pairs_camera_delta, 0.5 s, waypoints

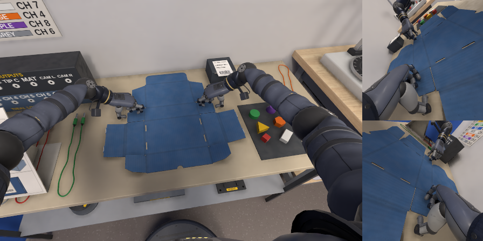R 131 -61 809, -7 59 81, -100 -6 -4, 29, tips 16 16 107, 16 78 107, 6 44 74, -10 40 66, -21 39 59. L -216 -20 780, 7 57 82, -95 30 -13, 28, tips 16 -17 106, 16 -77 107, 6 -44 75, -10 -40 67, -22 -39 60. Camera 617, 0 -59 -81

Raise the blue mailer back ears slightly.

R: position x=-9 y=+2 z=-1 rotation rx=+0.1 ry=-0.7 rz=+0.6 grip=-1 thumb thumb_x=+0 thumb_y=+0 thumb_z=+0 index index_x=-1 index_y=+0 index_z=+0 middle middle_x=+0 middle_y=+0 middle_z=+0 ring ring_x=+0 ring_y=+0 ring_z=+0 little little_x=+1 little_y=+0 little_z=+0 | L: position x=+10 y=-1 z=+1 rotation rx=+0.6 ry=+0.7 rz=-0.6 grip=+1 thumb thumb_x=+0 thumb_y=+0 thumb_z=+0 index index_x=+0 index_y=+0 index_z=+0 middle middle_x=+0 middle_y=+0 middle_z=+0 ring ring_x=+0 ring_y=+0 ring_z=+0 little little_x=+0 little_y=+0 little_z=+0
